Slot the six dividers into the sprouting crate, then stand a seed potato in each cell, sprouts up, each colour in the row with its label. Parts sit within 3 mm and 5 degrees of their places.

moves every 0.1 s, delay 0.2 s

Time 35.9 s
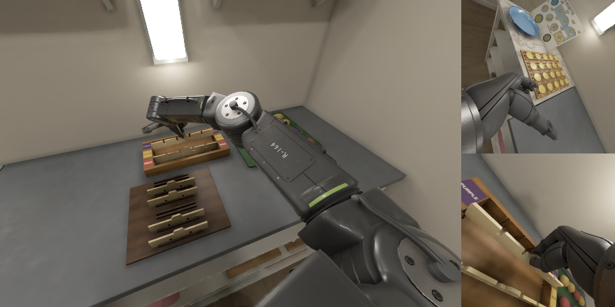C542 R452605400528595511473497596000t513531604i520543606m504545605r491536547l482535543e509548333 L324575230520525595587450495081t513510603i518411604m503410605r489410602l476412586e402579158 E467542

R502489499
hold
hold
R501499500
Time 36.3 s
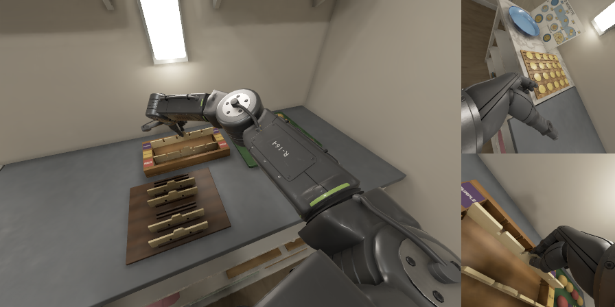C542 R452603400528595511473497596000t513531604i520543606m504545605r491536547l482535543e510547333 L324575230520525595587450495081t513510603i518411604m503410605r489410602l476412586e402579158 E467542

hold
hold
hold
R501499499500499500500
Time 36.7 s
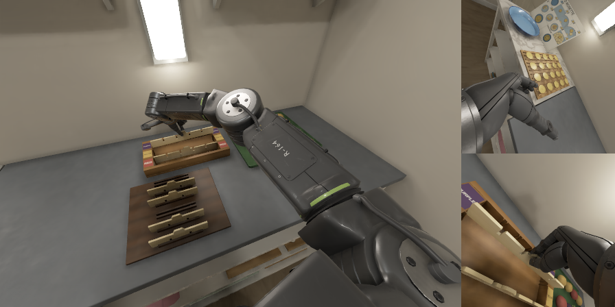C542 R452603400528595511473497596000t513531604i520543606m504545605r491536547l482535543e509547333 L324575230520525595587450495081t513510603i518411604m503410605r489410602l476412586e402579158 E467542

R500500499500497500500
R500501499t503514495m501496498
R500503499
R501505499
R501506499
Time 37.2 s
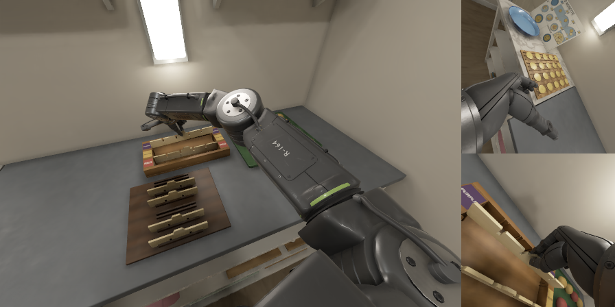C542 R451603400528595511471497596000t513531604i520543606m505545605r491536547l482535543e510547333 L324575230520525595587450495081t513510603i518411604m503410605r489410602l476412586e402579158 E467542

hold
hold
hold
R502500499
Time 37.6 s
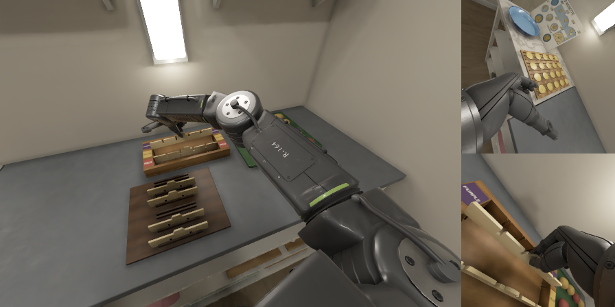C542 R451605400528595511471497596000t513531604i520543606m506545605r491536547l482535543e509548333 L324575230520525595587450495081t513510603i518411604m503410605r489410602l476412586e402579158 E467542

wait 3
R502494499
R502489499
hold
R501494500
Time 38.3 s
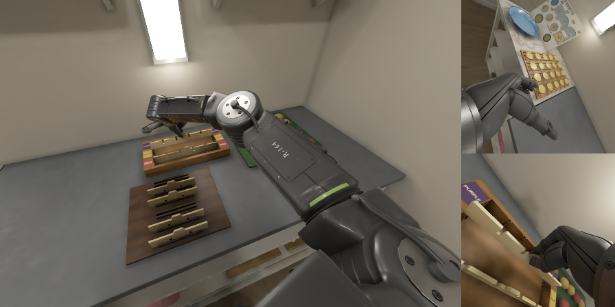C542 R451604400528595511471497596000t513531604i520543606m506545605r491536547l482535543e510547333 L324575230520525595587450495081t513510603i518411604m503410605r489410602l476412586e402579158 E467542

R501497500
hold
hold
R502499499
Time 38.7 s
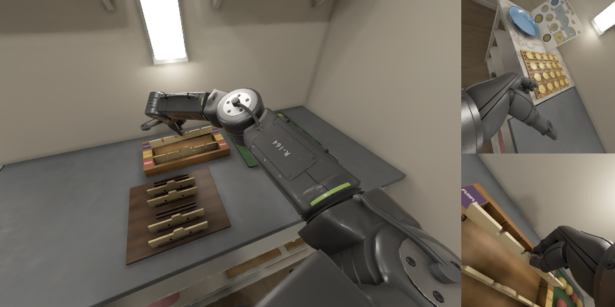C542 R451602400528595511471497596001t513531604i520543606m506545605r491536547l482535543e510547333 L324575230520525595587450495081t513510603i518411604m503410605r489410602l476412586e402579158 E467542

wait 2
R502500499502500499500
R502501498502501499500
R502502498502501499500
R502503499
